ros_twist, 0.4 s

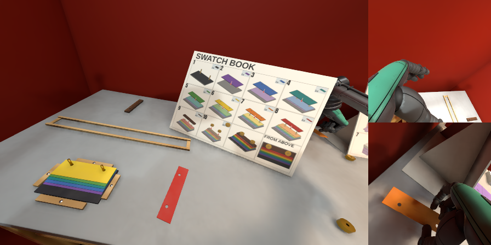R 461 -763 31, -1 1 -100, -40 -92 -1, 18, tips 17 24 107, 17 69 108, 6 44 64, -10 41 57, -21 41 52. L 239 328 386, 80 -49 -36, -48 -87 10, 96, tips 15 12 123, 21 -106 124, 4 -106 125, -13 -107 122, -28 -104 102. Base. Head -20 14. Camera 259 -32 305, 75 -33 -57, -32 -94 13

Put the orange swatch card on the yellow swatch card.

right_twist: {linear: {x: 0.016, y: 0.056, z: 0.224}, angular: {x: 0.18, y: 0.05, z: 0.80}}
right_gripper: {position: 0.003}
right_thumb: {thumb_x: 0.000, thumb_y: 0.000, thumb_z: 0.000}
right_index: {index_x: 0.000, index_y: 0.000, index_z: 0.000}
right_middle: {middle_x: 0.000, middle_y: 0.000, middle_z: 0.000}
right_ring: {ring_x: 0.000, ring_y: 0.003, ring_z: -0.003}
right_little: {little_x: 0.000, little_y: 0.000, little_z: 0.000}
left_twist: {linear: {x: 0.000, y: 0.000, z: 0.000}, angular: {x: 0.00, y: 0.00, z: 0.00}}
left_gripper: {position: 0.096}
left_thumb: {thumb_x: 0.000, thumb_y: 0.000, thumb_z: 0.000}
left_index: {index_x: 0.000, index_y: 0.000, index_z: 0.000}
left_middle: {middle_x: 0.000, middle_y: 0.000, middle_z: 0.000}
left_ring: {ring_x: 0.000, ring_y: 0.000, ring_z: 0.000}
left_little: {little_x: 0.000, little_y: 0.000, little_z: 0.000}
cmd_vel: {linear: {x: 0.000, y: 0.000}, angular: {z: 0.000}}
head: {pan: 0.00, tilt: 0.00}
